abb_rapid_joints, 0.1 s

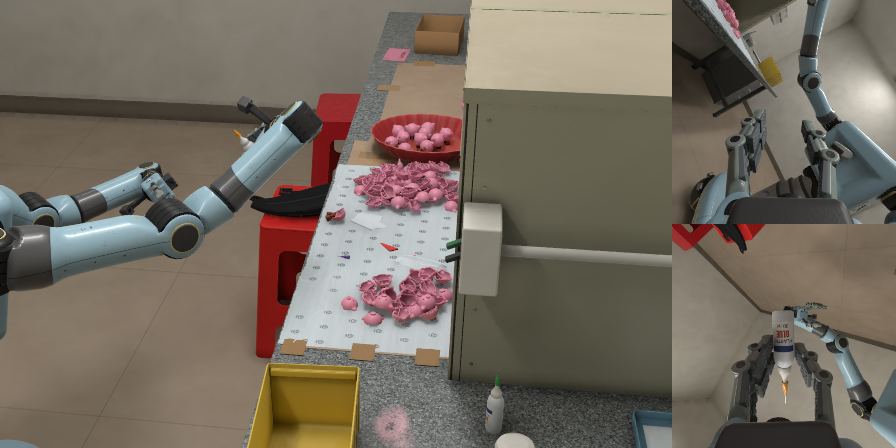R joints 90 3 45 63 -108 82, 702 -76 972, 0 84 -54, -82 -31 -48, 27. L joints 56 10 50 107 -110 -23, 587 117 794, -26 -96 15, -44 25 86, 47. Torso joints 199. Camera -256 -1681 1809, 52 71 -48, 80 -60 -1
T_ROB_R: MoveAbsJ [90.1,2.7,44.5,62.9,-108.4,81.7], vmax, fine, tool0;
T_ROB_R: g_MoveTo 26.5;
T_ROB_L: MoveAbsJ [55.5,9.5,50.1,107.3,-110.3,-22.7], vmax, fine, tool0;
T_ROB_L: g_MoveTo 46.6;
Set_torso [199.4];

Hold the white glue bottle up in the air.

T_ROB_R: MoveAbsJ [90.8,1.4,41.9,70.8,-107.5,86.2], vmax, fine, tool0;
T_ROB_R: g_MoveTo 0.3;
T_ROB_L: MoveAbsJ [57.8,7.8,45.9,114.6,-109.3,-23.1], vmax, fine, tool0;
